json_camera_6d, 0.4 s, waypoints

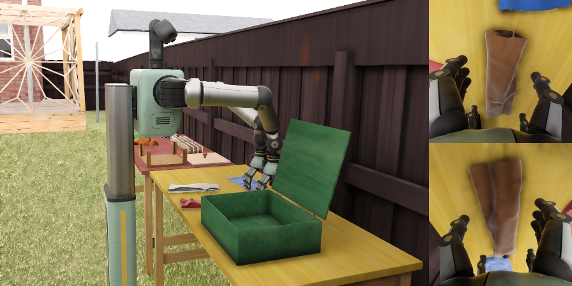R 279 231 1917, 0 98 18, -94 5 -33, 118, tips 0 -69 145, 23 67 147, 0 67 146, -23 67 147. L 227 207 2044, -2 98 18, 94 -4 33, 114, tips 0 67 145, 23 -65 147, 0 -65 147, -23 -65 147. Base. Camera 634, 1 -98 -18
{"right": {"position": [0.279, 0.231, 1.917], "rotation": [0.331, 0.171, -0.928, -0.944, 0.055, -0.326], "gripper": 0.118, "thumb": [0.000, -0.069, 0.145], "index": [0.023, 0.067, 0.147], "middle": [0.000, 0.067, 0.146], "ring": [-0.023, 0.067, 0.147]}, "left": {"position": [0.227, 0.207, 2.044], "rotation": [-0.333, -0.181, 0.925, 0.942, -0.039, 0.332], "gripper": 0.114, "thumb": [0.000, 0.067, 0.145], "index": [0.023, -0.065, 0.147], "middle": [0.000, -0.065, 0.147], "ring": [-0.023, -0.065, 0.147]}, "base": [0.000, 0.000, 0.000]}

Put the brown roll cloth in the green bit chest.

{"right": {"position": [0.280, 0.282, 1.924], "rotation": [0.323, 0.166, -0.932, -0.946, 0.049, -0.320], "gripper": 0.118, "thumb": [0.000, -0.068, 0.145], "index": [0.023, 0.067, 0.147], "middle": [0.000, 0.067, 0.146], "ring": [-0.023, 0.067, 0.147]}, "left": {"position": [0.230, 0.258, 2.051], "rotation": [-0.338, -0.180, 0.924, 0.941, -0.046, 0.336], "gripper": 0.114, "thumb": [0.000, 0.068, 0.146], "index": [0.023, -0.065, 0.147], "middle": [0.000, -0.064, 0.146], "ring": [-0.023, -0.064, 0.146]}, "base": [0.000, 0.000, 0.000]}
